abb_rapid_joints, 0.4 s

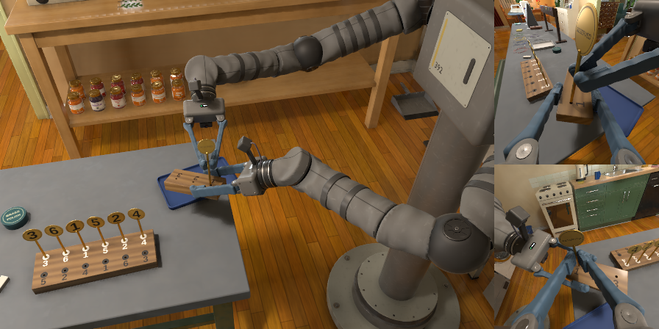R joints 63 9 -39 49 -106 84 89, 709 60 1014, 8 91 -41, 100 -8 0, 3. L joints 70 37 -87 96 24 -43 -109, 724 61 954, 82 -41 -40, -50 -85 -16, 59. Camera 740 780 1693, -12 -71 -69, -98 18 -2
T_ROB_R: MoveAbsJ [63.3,8.6,-39.4,49.5,-106.4,83.9,88.9], vmax, fine, tool0;
T_ROB_R: g_MoveTo 3.3;
T_ROB_L: MoveAbsJ [69.7,36.6,-87.5,96.5,23.9,-42.5,-109.4], vmax, fine, tool0;
T_ROB_L: g_MoveTo 58.8;

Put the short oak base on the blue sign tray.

T_ROB_R: MoveAbsJ [63.0,8.4,-39.4,49.0,-106.3,83.6,88.4], vmax, fine, tool0;
T_ROB_R: g_MoveTo 0.0;
T_ROB_L: MoveAbsJ [69.6,36.6,-87.4,96.5,23.8,-42.5,-109.4], vmax, fine, tool0;
T_ROB_L: g_MoveTo 49.0;
